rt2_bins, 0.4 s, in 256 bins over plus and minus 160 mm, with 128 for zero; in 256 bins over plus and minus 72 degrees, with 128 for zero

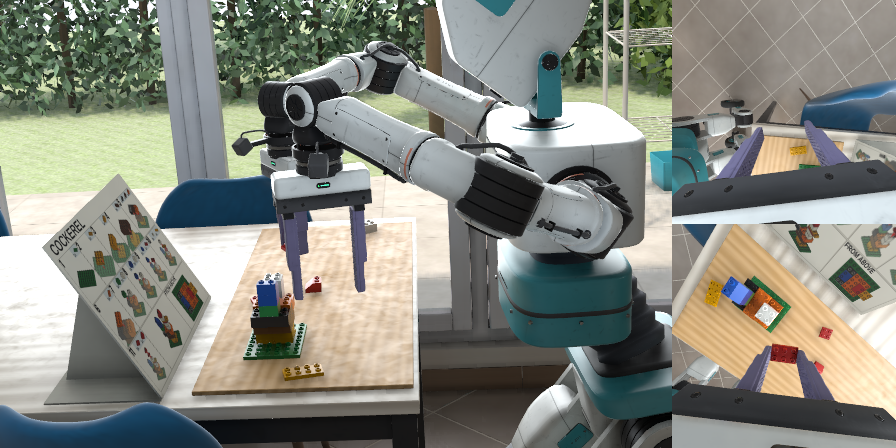R 490 -108 154, -1 0 -100, 44 -90 0, 47. L 424 280 220, 0 0 -100, 99 16 0, 76. Base. Camera 387 1606 733, 1 -95 -30, -100 1 -7

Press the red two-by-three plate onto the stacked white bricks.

0 146 170 131 128 128 81 182 128 128 128 128 128 128 104 128 128 128
